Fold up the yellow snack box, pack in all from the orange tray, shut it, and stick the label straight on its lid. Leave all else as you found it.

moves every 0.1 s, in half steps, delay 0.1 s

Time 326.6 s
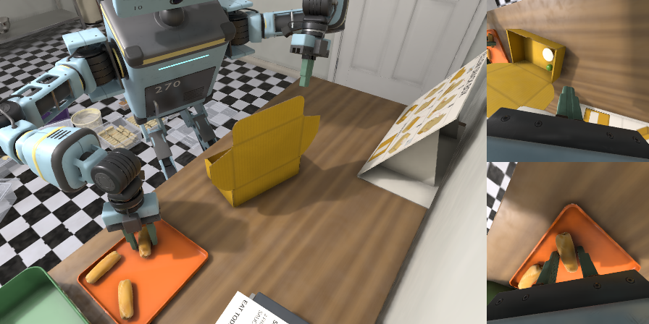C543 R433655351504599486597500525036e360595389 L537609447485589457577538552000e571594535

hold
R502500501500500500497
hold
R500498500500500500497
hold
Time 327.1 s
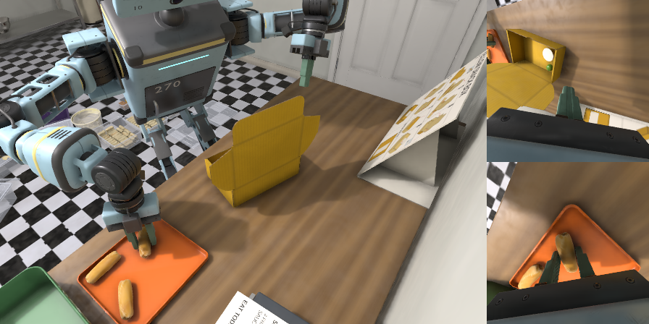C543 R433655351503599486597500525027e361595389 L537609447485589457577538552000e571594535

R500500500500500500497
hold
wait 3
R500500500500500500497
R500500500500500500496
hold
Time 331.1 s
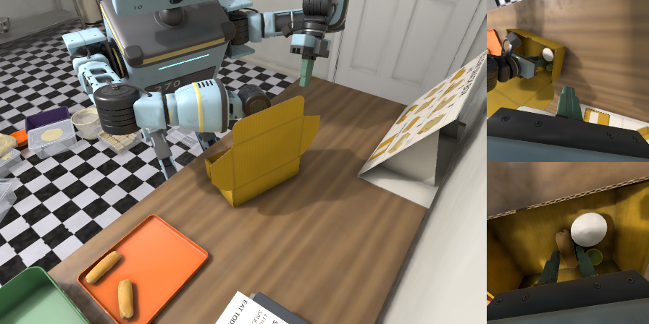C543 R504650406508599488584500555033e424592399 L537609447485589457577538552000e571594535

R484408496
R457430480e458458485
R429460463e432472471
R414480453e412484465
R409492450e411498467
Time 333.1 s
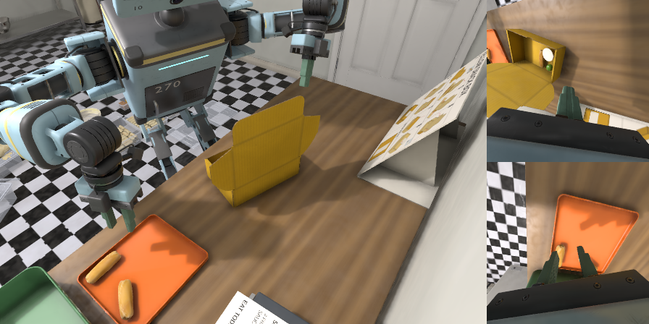C543 R425634347496599487596500472036e359586390 L537609447485589457577538552000e571594535

R435508430500554500500
R461504457499534502500
R490502486
hold
hold
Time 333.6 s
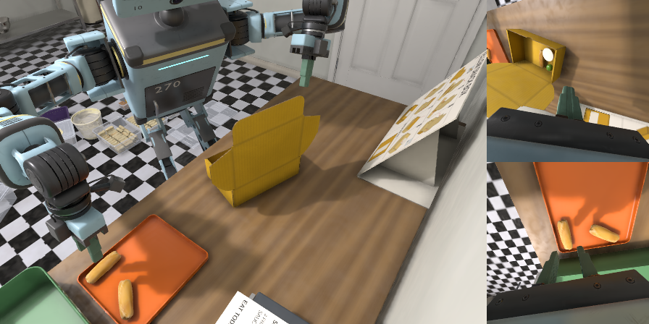C543 R414636335492599489582501443036e359588390 L537609447485589457577538552000e571594535

hold
hold
R501534503
R501568503e494520499
R499576502
R503560499
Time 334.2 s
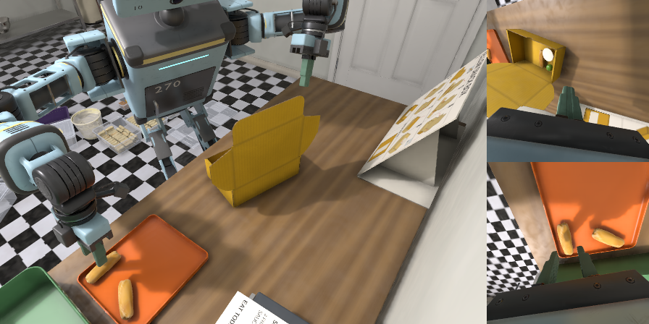C543 R414643335491599489582501443036e359590390 L537609447485589457577538552000e571594535

R507534495
R514510491
R509502496
R500506500
R497514501
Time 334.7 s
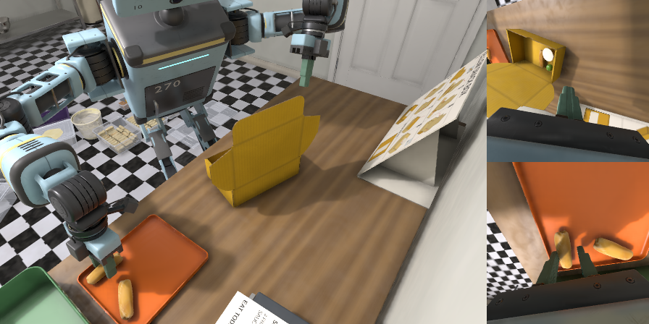C543 R416652334491599489582501443036e361593389 L537609447485589457577538552000e571594535

R498518499500502500497
R500514500500502500496
hold
R500500500500498500497
hold
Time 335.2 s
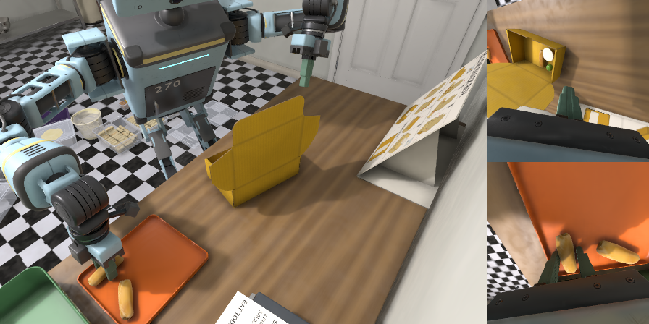C543 R416655334491599489582501442032e361595389 L537609447485589457577538552000e571594535

R500500500500500500497
hold
R500500500500500500497
hold
hold
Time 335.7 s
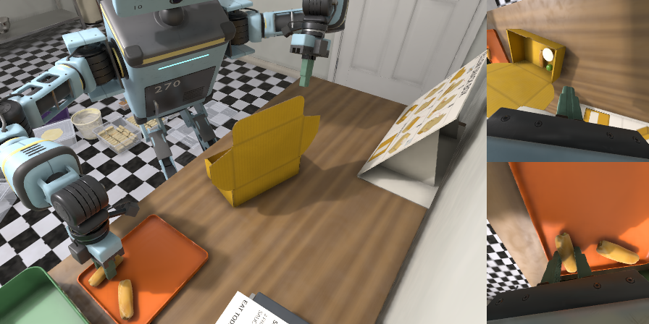C543 R416655334491599489582501443025e361595389 L537609447485589457577538552000e571594535

hold
hold
R504456505
R511414513500496500500
R532420537501474498497
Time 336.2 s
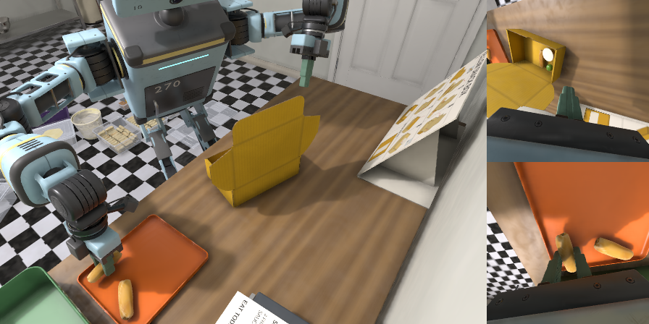C543 R416648334492599489582500443024e361593389 L537609447485589457577538552000e571594535

R554450562501450498509
R563468574500438500500e501480503
R567476580500436500497e509482500
R569478583502438501500e516482499
R569480583502438501500
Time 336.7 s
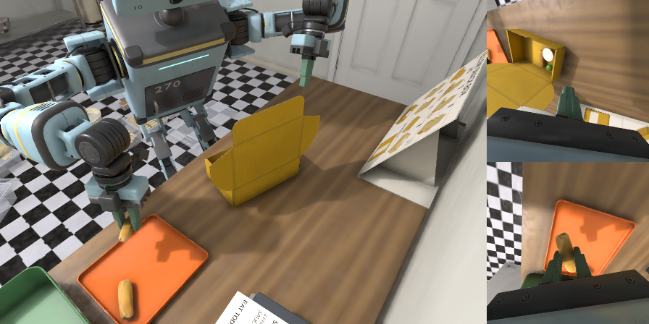C543 R432636353498599486599500490022e361587390 L537609447485589457577538552000e571594535

R570478582501438498500
R570482582501438498500
R575484577502440501500
R581488574502446501500
R587492568501468498500e573486498
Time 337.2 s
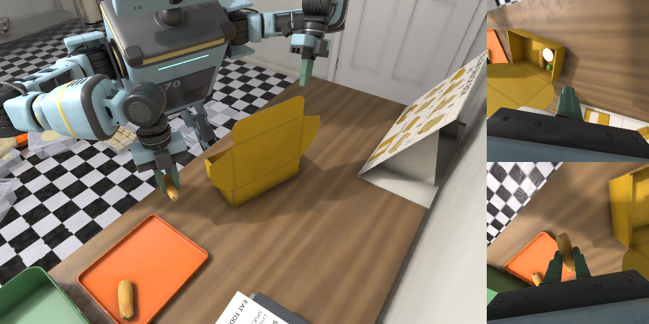C543 R454631377507599488586501551021e374583388 L537609447485589457577538552000e571594535

R588496561500490500500e582482502
R591498554e591486507
R596502550e597492512
R597504548501500498500
R595506547
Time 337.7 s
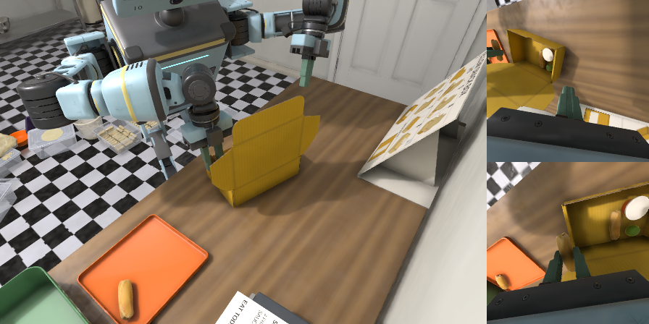C543 R477631391507599488584501555021e394580390 L537609447485589457577538552000e571594535

R586524543
R574548536
R543576520
R515594506
R502586501
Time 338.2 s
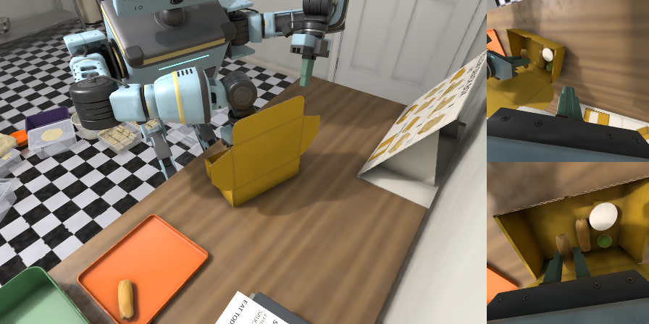C543 R496646401507599489584500555021e415589395 L537609447485589457577538552000e571594535

R499562502498500499512
R499534502
R498512499
hold
hold
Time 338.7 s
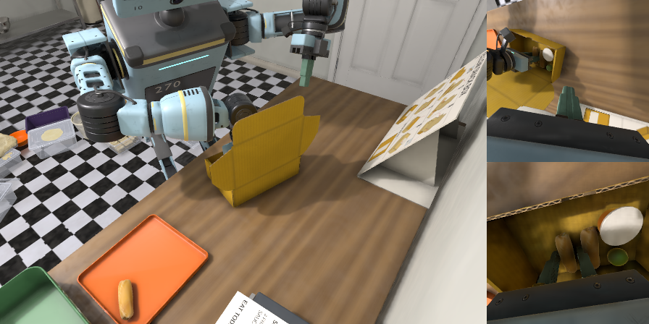C543 R495655401508599488584500555033e416593394 L537609447485589457577538552000e571594535

hold
R500464500e501474503
R498426499
R492404498
R479406493502500501500
